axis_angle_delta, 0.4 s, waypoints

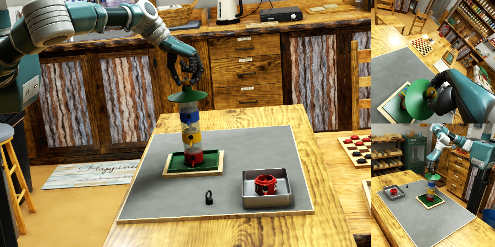R 581 -20 273, 0 0 -100, 97 23 0, 23, tips 13 28 123, 24 67 125, 6 65 125, -10 41 64, -21 40 57. Base. Camera 791 -1610 644, -13 95 -30, 99 11 -10

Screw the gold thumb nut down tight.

position: 0.2 0.1 0.0; rotation: -0.01 0.00 -1.00 52.2; gripper: 0.8; thumb: 0.5 2.2 -0.7; index: -0.2 -1.1 -0.3; middle: -0.1 -1.0 -0.4; ring: 0.0 0.0 -0.5; little: 0.0 0.0 -0.3
base: 0.0 0.0 0.0
